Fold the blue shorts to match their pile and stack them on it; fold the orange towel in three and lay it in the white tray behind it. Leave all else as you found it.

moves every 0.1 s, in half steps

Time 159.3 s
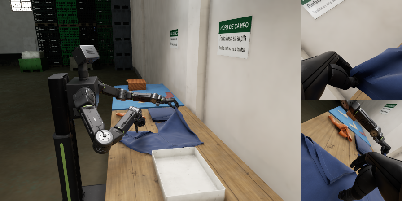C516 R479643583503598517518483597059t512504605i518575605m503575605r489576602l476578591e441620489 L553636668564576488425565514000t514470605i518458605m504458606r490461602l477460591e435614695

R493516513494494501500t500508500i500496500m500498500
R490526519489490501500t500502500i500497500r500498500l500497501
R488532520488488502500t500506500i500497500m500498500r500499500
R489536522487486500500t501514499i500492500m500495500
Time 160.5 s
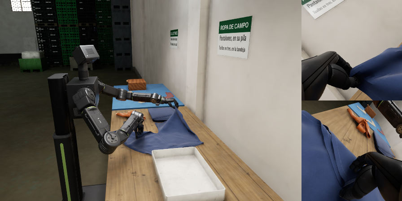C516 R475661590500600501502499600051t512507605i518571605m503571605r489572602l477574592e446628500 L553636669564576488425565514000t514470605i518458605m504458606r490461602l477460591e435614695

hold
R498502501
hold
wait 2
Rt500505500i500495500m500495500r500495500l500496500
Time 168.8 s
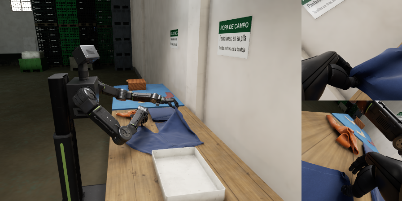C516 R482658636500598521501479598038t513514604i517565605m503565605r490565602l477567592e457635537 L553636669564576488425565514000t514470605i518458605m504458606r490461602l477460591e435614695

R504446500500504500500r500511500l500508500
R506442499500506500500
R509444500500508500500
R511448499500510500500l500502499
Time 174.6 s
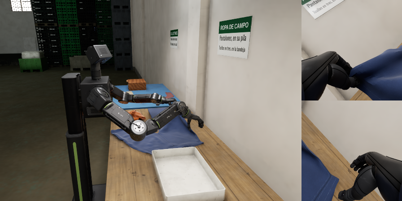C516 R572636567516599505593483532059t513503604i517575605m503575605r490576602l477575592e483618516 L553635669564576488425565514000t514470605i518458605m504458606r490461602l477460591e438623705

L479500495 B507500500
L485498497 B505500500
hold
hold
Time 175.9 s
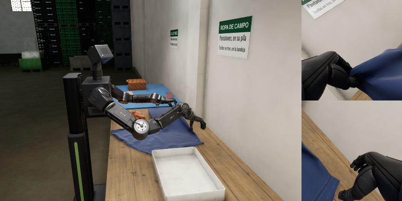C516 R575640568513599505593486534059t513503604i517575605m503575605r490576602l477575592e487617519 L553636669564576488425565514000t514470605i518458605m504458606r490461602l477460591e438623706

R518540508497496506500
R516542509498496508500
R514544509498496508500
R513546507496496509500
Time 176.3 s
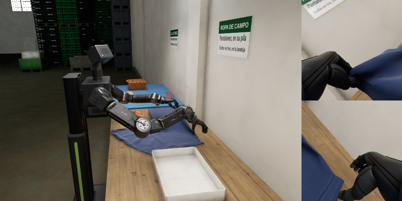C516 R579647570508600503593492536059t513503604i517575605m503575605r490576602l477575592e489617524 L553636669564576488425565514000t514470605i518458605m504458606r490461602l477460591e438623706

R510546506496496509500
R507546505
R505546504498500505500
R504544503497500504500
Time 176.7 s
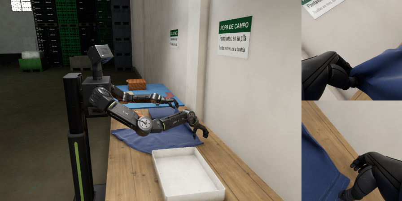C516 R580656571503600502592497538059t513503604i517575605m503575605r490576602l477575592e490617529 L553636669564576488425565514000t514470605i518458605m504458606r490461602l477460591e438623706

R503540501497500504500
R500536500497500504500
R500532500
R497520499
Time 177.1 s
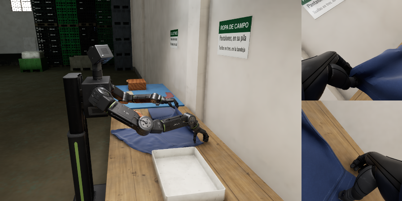C516 R581663571500600500592500538059t513503604i517575605m503575605r490576602l477575592e491618532 L553636669564576488425565514000t514470605i518458605m504458606r490461602l477460591e438623706

R497510499
hold
R499506498500500500500i500501501
Rt500500501
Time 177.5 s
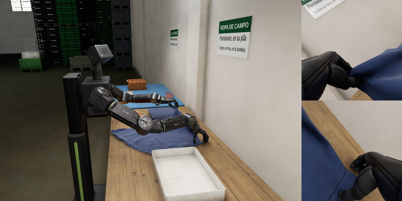C516 R581663571500600500592500538060t512503604i517575605m503575605r490576602l477575592e491618533 L553636669564576488425565514000t514470605i518458605m504458606r490461602l477460591e438623706

hold
hold
Rt500505500i500497500m500495500r500495500l500496500
Rt500504500l500496500
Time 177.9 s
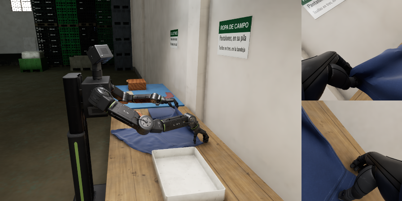C516 R581663571499600500592501538058t512503605i517575606m503573605r490574602l478572593e491617533 L553636669564576488425565514000t514470605i518458605m504458606r490461602l477460591e438623706

Ri500497500r500495500l499497500
Rt500505500i500497500m500495500r500495500l499501499
Ri500496500m500495500r500495500l499502498
Rt500505500m500495500r500495500l499504498
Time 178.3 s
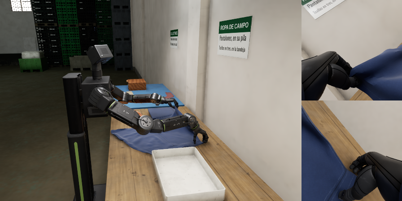C516 R581663571499600500592501538052t512504604i517571606m504567605r490568602l477569593e491617533 L553636669564576488425565514000t514470605i518458605m504458606r490461602l477460591e438623706

Rt500506500i500496500m500495500r500495500l499507498
Ri500496499m500495500r500495500
Rt500507500i500496499m500495500r500495500
Ri500495500m500495500r500495500
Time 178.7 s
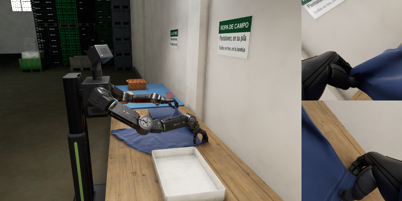C516 R581663571499600500592501538047t512504604i517566605m504562605r490562602l476576591e491617533 L553636669564576488425565514000t514470605i518458605m504458606r490461602l477460591e438623706

Ri500496500m500495500r500495500
Rt500507500i500496500m500495500r500496500
Rt500503500i500495500m500495500r500496500
Rm500495500r500496500
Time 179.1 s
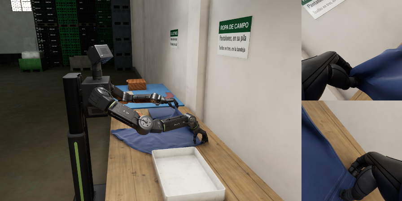C516 R581663571499600500592501538041t512504604i517561605m504556605r490557602l476576591e491617533 L553636669564576488425565514000t514470605i518458605m504458606r490461602l477460591e438623706

Ri500496500m500495500r500496500
R497506499i500496500m500495500r500496500
Ri500496500m500495500r500496500
Ri500496500m500495500r500496500
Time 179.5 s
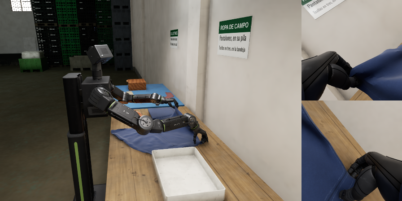C516 R581663571499600500592501538036t512505604i517556605m504551605r490552602l476576591e491617533 L553636669564576488425565514000t514470605i518458605m504458606r490461602l477460591e438623706

Ri500496500m500495500r500495500
Ri500496500m500494499r500495500
Ri500496500m500494499r500495500
Ri500495500m500494500r500495500
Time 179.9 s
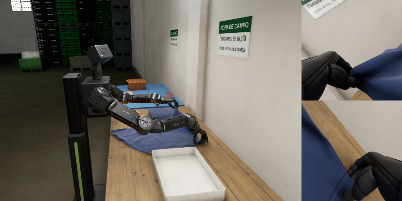C516 R581663571499600500592501538030t512505604i517551605m503544605r490546602l476576591e491617533 L553636669564576488425565514000t514470605i518458605m504458606r490461602l477460591e438623706

Ri500495500r500495500
Ri500495500m500495500r500495500
Ri500495500m500495500r500495500
Ri500495500r500496500
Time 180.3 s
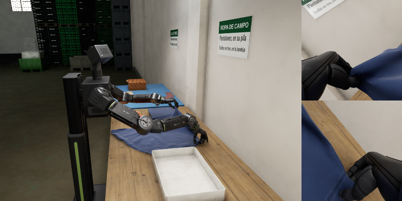C516 R581663571499600500592501538025t512505604i517546606m503539606r490540602l476576591e491617533 L553636669564576488425565514000t514470605i518458605m504458606r490461602l477460591e438623706

Ri501495500
Ri501494499
Ri500494498
Rt501518499i499494498m500497498l501498500
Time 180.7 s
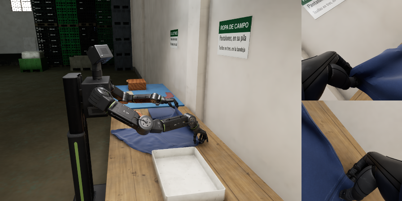C516 R581663571499600500592501538020t512505604i518539604m503538606r490538602l476576591e491617533 L553636669564576488425565514000t514470605i518458605m504458606r490461602l477460591e438623706

Rt502531495i498490495m501494496l501498501
Rt503540490i498486493m501492495l500497501
Rt504535489i498487492
Ri498488493l500499500
Rt503530490i498488493
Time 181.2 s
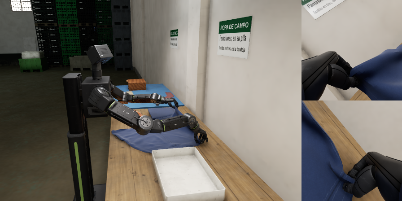C516 R581663571500600500592500538001t512520603i517534603m504534604r490538602l477572592e491618533 L553636669564576488425565514000t514470605i518458605m504458606r490461602l477460591e438623706

Rt504531489
hold
Rt504531488l500499500
hold
R496504497 L492496498501500502500
R494500497503498496500 L483492493502498504500
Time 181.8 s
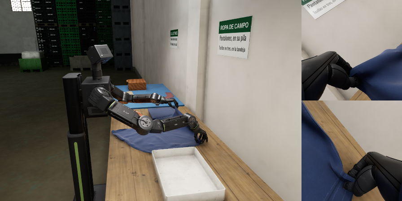C516 R581663571500600500592500538001t513521604i517536603m504536604r490538602l477572592e491618533 L552635669563576488425565514000t514470605i518458605m504458606r490461602l477460591e438623706

R488496495l500499500 L472488490501496506500
R486492494503496494500 L466484487501496506500
R482488492503496494500 L460480485500496509500
R482484492502494492500m501493495 L456480485500496509500
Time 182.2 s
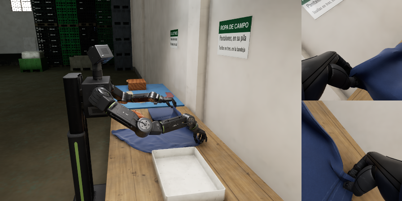C516 R579662571503600501592497540001t513522604i517536603m504536605r490538602l477571592e489620529 L547633667561579490422562513000t514470605i518458605m504458606r490461602l477460591e436623707

R480482492502496492500 L453480484501496511500
R481482494504496491500 L453478484503496510500
R480484492505496493500 L455478483503496510500
R480482492503494494500 L455480483501496511500
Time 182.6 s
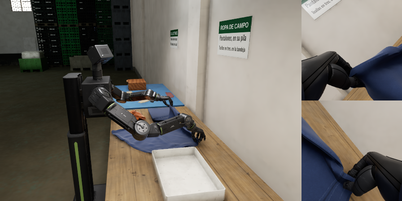C516 R576659570507600503590492542001t513522604i517536603m503537604r490538602l477571592e486622524 L540630664556582493419557511000t514470605i518458605m504458606r490461602l477460591e433622709

R480484492503494494500 L456482485501496511500
R481484494503494494500 L457482487500496509500
R484486495503496494500 L461482487502496508500
R486488496503496496500 L465484489502496508500
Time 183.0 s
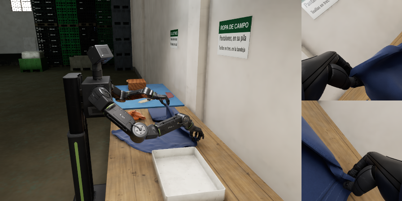C516 R574657569511599505589488545001t513523604i517536603m503537604r490538602l477571592e483623519 L532627662552585494415552509000t514470605i518458605m504458606r490461602l477460591e431621711

R489490497 L475488491
R494494497502498499500
hold
hold
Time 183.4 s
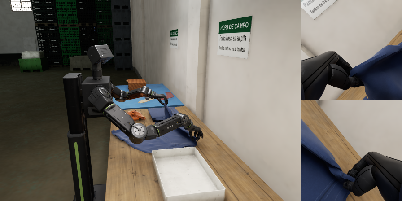C516 R573656568512599507588486546001t513523604i517536603m503537604r490538602l477571592e482623518 L529626661550587496414550509000t514470605i518458605m504458606r490461602l477460591e431620711

hold
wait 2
L499496498
hold
hold
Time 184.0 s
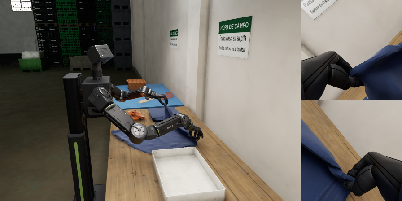C516 R573656568512599507588486546001t513523604i517536603m503537604r490538602l477571592e482623518 L530626661550587496414550509000t514470605i518458605m504458606r490461602l477460591e431620711

hold
hold
R497490499e502488499 L497490499e503488501
R497474499e502472499 L497476499e503474501
R497456499e503456501 L497456499e503456501
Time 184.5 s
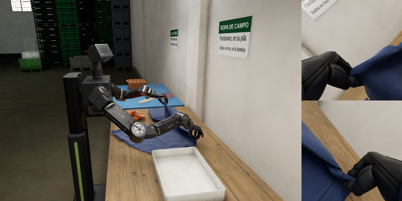C516 R573653568512599507588486546001t513523604i517536603m503537604r490538602l477571592e482622517 L530623661550587496414550509000t514470605i518458605m504458606r490461602l477460591e431619711

R497440499e503446501 L497440499e504446500
R497434499e504442503 L497434499e504442500
R497436499e504442503 L498436501e504442500
R498442501e502444504 L498442501e502446499
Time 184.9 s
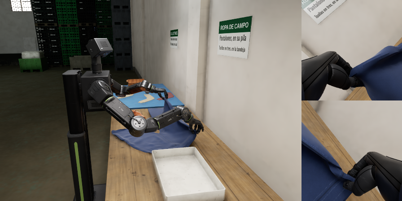C516 R573643568512599507588486546001t513523604i518536603m503537604r490538602l477571592e483612517 L530613661550587496414550509000t514470605i518458605m504458606r490461602l477460591e432609711

R498454501e500448504 L498454501e499450498
Re500464504 L497472499e498466496
R497488499
hold
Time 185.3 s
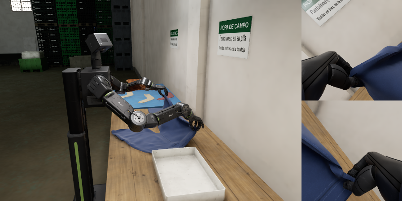C516 R572638568512599507588486546001t513523604i518536603m503537604r490538602l477571592e482605518 L530608661550587496414550509000t514470605i518458605m504458606r490461602l477460591e431603711

hold
hold
B495498500
B485495500
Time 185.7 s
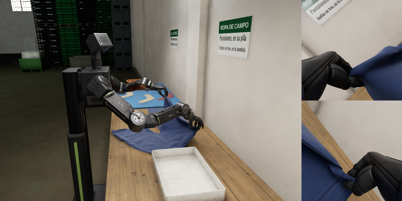C516 R572639568512599506588487546001t513523604i518537603m503537604r490538602l477571592e482605517 L529609660550587495414550509000t514470605i518458605m504458606r490461602l477460591e431603711

B471490500
B458486499
B449482499
L493494495500500500500 B444481499
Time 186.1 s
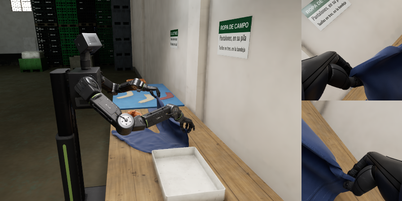C516 R553638558512599507588486546001t513523604i518536603m503537604r490538602l477571592e466605508 L511608650550586495414550509000t514470605i518458605m504458606r490461602l477460591e415602703

B443480500
B446481500
B453484499
B463488499
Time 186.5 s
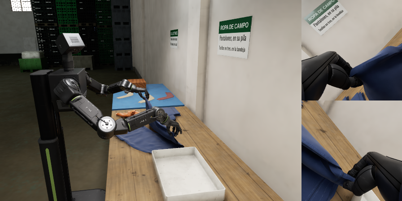C516 R533638546512599507588486545001t513523604i517536603m503537604r490538602l477571592e445605497 L490608639550587495414550509000t514470605i518458605m504458606r490461602l477460591e395603691

B476492500
B490496500
hold
hold
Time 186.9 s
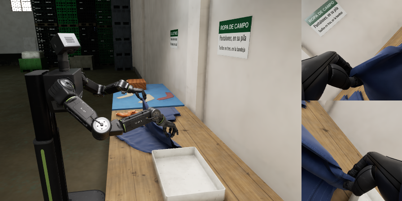C516 R530639544512599507588486545001t513523604i518536603m503537604r490538602l477571592e439605494 L487609637550587495414550509000t514470605i518458605m504458606r490461602l477460591e389603688

hold
hold
hold
hold
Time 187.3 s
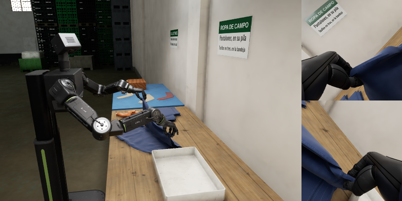C516 R529638544512599507588486545001t513523604i518536603m503537604r490538602l477571592e439605494 L487608637550587495414550509000t514470605i518458605m504458606r490461602l477460591e389603688

hold
hold
hold
hold
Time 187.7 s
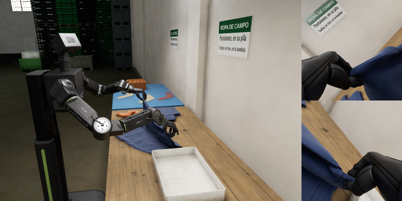C516 R530638545512599507588486545001t513523604i518536603m503537604r490538602l477571592e439605494 L487608637550587495414550509000t514470605i518458605m504458606r490461602l477460591e389603688

hold
hold
hold
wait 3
B497499500
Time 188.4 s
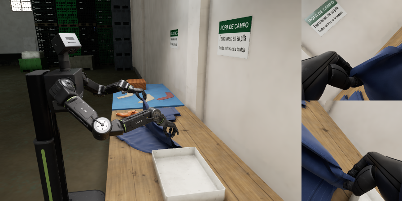C516 R530638544512599507588486545001t513523604i518536603m503537604r490538602l477571592e439605494 L487608637550587495414550509000t514470605i518458605m504458606r490461602l477460591e389603688

B488496501
B478492503
B474491504
B481493503
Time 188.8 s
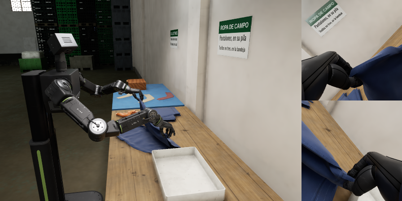C516 R523638542512599507588486546001t513523604i518536603m503537604r490538602l477571592e432605490 L479608634550587495414550508000t514470605i518458605m504458606r490461602l477460591e381602685

hold
hold
hold
hold
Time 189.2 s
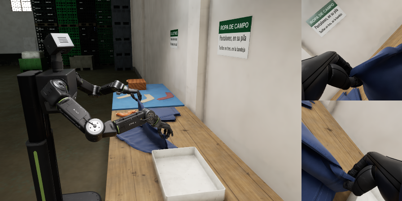C516 R522639541512599507588487546001t513523604i518536603m503537604r490538602l477571592e431605490 L479609634549587496413549508000t514470605i518458605m504458606r490461602l477460591e379603683

hold
hold
hold
hold
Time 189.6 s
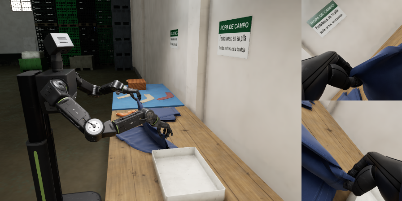C516 R521638541512599507588486546001t513523604i518536603m503537604r490538602l477571592e431605490 L477608633550587496414550508000t514470605i518458605m504458606r490461602l477460591e379603683

hold
hold
hold
hold
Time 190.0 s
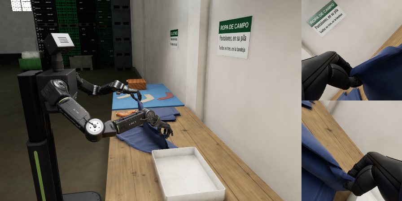C516 R521638541512599507588486546001t513523604i518536603m503537604r490538602l477571592e431605490 L478608633550587496414550508000t514470605i518458605m504458606r490461602l477460591e379603683

hold
R497502499 L491502496501500502500
R495504496500498500500 L481506490500502504500
R493504495 L470510486501502506500
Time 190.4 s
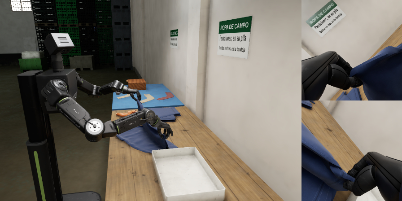C516 R521639541512599507588486546001t513523604i518537603m503537604r490538602l477571592e431606490 L477609633549587496413549508000t514470605i518458605m504458606r490461602l477460591e379603684

R492504493500496500500 L467512486501504506500
R492506493 L465512485501504506500
R494508492500496500500 L465514485499504507500
R494508492 L464518483500502509500
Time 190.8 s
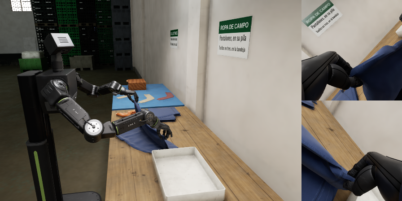C516 R520640540512599507587486548001t513523604i518536603m503537604r490538602l477571592e430606489 L471611630546589495412546510000t514470605i518458605m504458606r490461602l477460591e376603684

R492508493499496498500 L464518483500502509500
R492508493 L461520482502504508500
R490510494500496500500 L461522482500504509500
R490510494500496500500 L459524483500504509500
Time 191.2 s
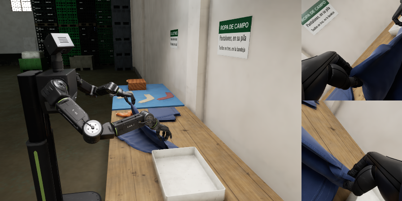C516 R519642539512599507586486550001t513523604i518537603m503537604r490538602l477571592e429606488 L465615627541591495410541512000t514470605i518458605m504458606r490461602l477460591e374603685

R490510494500494500500 L461526482501504511500
R492510493 L461528482502504508500
R492510493498494501500 L461530482502504508500
R492510493499494503500 L461534482502502508500
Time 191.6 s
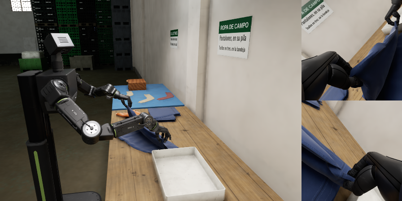C516 R518644538512599507584486552001t513523604i518537603m503537604r490538602l477571592e428607486 L458620624536593495408537514000t514469605i518458606m504458606r490461602l477460591e371604685

R490510494497494504500 L462534484502502508500
R491510496499494503500 L462536484500502509500
R491510496498494501500 L462538484499502507500
R489510497499494503500 L462540484499502507500
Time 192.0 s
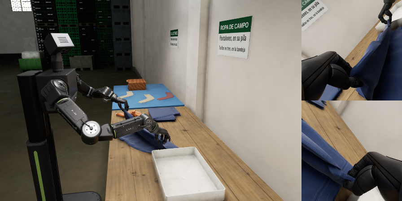C516 R517646537510599507582488556001t513523604i518537603m503537604r490538602l477571592e428607486 L452626622532595495407532515000t514469605i518458606m504458606r490461602l477460591e368606684

R489510497497494504500 L463542486502502508500
R491512496497494504500 L466542487502502508500
R491512496498494501500 L466542487502502508500
R491512496498494501500 L467540486501502506500
